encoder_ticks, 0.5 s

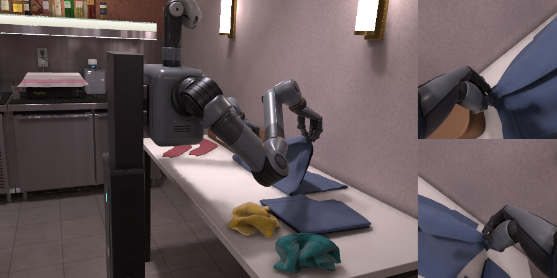R joints 36 27 -33 120 15 -100 49, 576 -85 1028, 9 0 -100, 100 2 9, 0, tips 17 44 121, 25 58 124, 6 56 124, -13 52 121. L joints 3 56 -15 116 30 -61 37, 568 342 890, 9 1 -100, -100 -3 -9, 2, tips 18 -42 122, 25 -60 125, 6 -59 125, -13 -53 121. Torso joints 661. Base. Camera -303 -1246 1367, 36 90 -25, 93 -36 4
2454,2358,1668,3412,2215,915,2607,0,17,44,121,25,58,124,6,56,124,-13,52,121,2079,2680,1878,3369,2386,1358,2471,2,18,-42,122,25,-60,125,6,-59,125,-13,-53,121,661,0,0,2048

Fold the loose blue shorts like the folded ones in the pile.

2452,2359,1668,3416,2214,914,2607,0,21,70,107,23,39,116,6,47,120,-13,52,121,2076,2680,1881,3372,2384,1359,2472,0,21,-69,107,23,-40,117,6,-49,120,-13,-54,121,661,-2,0,2048
